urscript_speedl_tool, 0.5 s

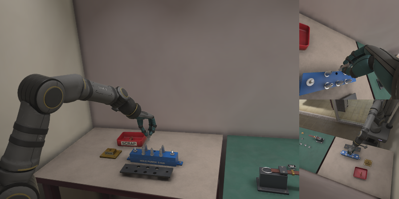R -42 413 927, 5 100 3, 85 -6 52, 4, tips 13 31 104, 20 49 105, 5 47 105. Camera 534, -2 28 96, 100 8 0

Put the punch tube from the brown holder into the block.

speedl(in_tool([-0.014, 0.007, 0.065, 0.00, -0.01, 0.04]), a=5)
rq_move(255)
set_thumb([0.000, 0.000, 0.000])
set_index([0.000, 0.000, 0.000])
set_middle([0.000, 0.000, 0.000])
